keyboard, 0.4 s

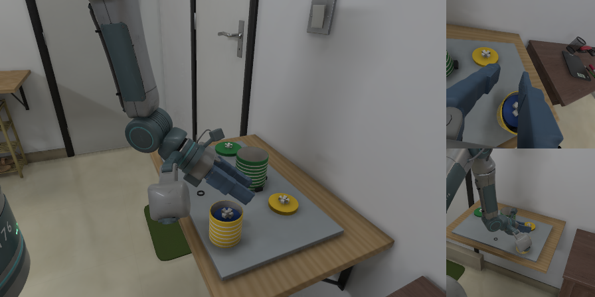R 64 356 461, 83 55 -13, -8 -11 -99, 39. Camera 477, 2 46 89, 100 -4 0

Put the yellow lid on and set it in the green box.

> d78 f17 w54 q7 j2 z3
